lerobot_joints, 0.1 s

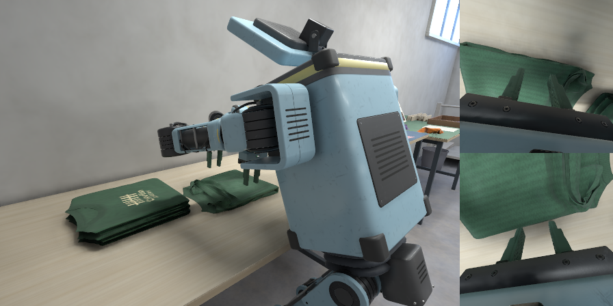R joints 104 3 -87 65 -98 85 -119, 559 28 91, 0 7 -100, 0 100 7, 43. L joints 99 16 -89 123 77 -98 105, 316 26 91, -1 6 -100, 1 100 6, 43. Torso joints 432. Base. Camera -354 689 484, 74 -61 -29, -63 -77 2
{"right_j1.pos": 104.3, "right_j2.pos": 3.4, "right_j3.pos": -86.9, "right_j4.pos": 64.8, "right_j5.pos": -98.0, "right_j6.pos": 84.8, "right_j7.pos": -118.6, "right_grip.pos": 39, "left_j1.pos": 98.6, "left_j2.pos": 16.2, "left_j3.pos": -89.5, "left_j4.pos": 122.6, "left_j5.pos": 77.2, "left_j6.pos": -98.0, "left_j7.pos": 105.0, "left_grip.pos": 39, "t1.pos": 432.3, "forward.pos": 0.0, "left.pos": 0.0, "turn_left.pos": 0.0}

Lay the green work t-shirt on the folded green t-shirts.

{"right_j1.pos": 104.3, "right_j2.pos": 8.9, "right_j3.pos": -87.5, "right_j4.pos": 70.5, "right_j5.pos": -98.3, "right_j6.pos": 85.5, "right_j7.pos": -118.4, "right_grip.pos": 39, "left_j1.pos": 98.7, "left_j2.pos": 10.5, "left_j3.pos": -89.8, "left_j4.pos": 117.7, "left_j5.pos": 76.7, "left_j6.pos": -96.8, "left_j7.pos": 105.9, "left_grip.pos": 39, "t1.pos": 432.1, "forward.pos": 0.0, "left.pos": -0.2, "turn_left.pos": 0.0}
